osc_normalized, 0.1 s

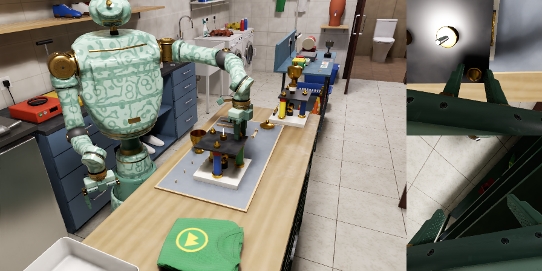R 374 -235 806, 0 0 -100, 0 100 0, 110. L 574 296 1041, 0 0 -100, -37 93 1, 36. Base. Camera 1391 -341 1581, -77 44 -46, 51 86 -3

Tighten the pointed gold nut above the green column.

[0.000, 0.000, 0.000, 0.000, 0.000, 0.000, -1.00, -0.001, 0.000, 0.000, 0.005, -0.012, 0.308, 0.35, 0.000, 0.000, 0.000]
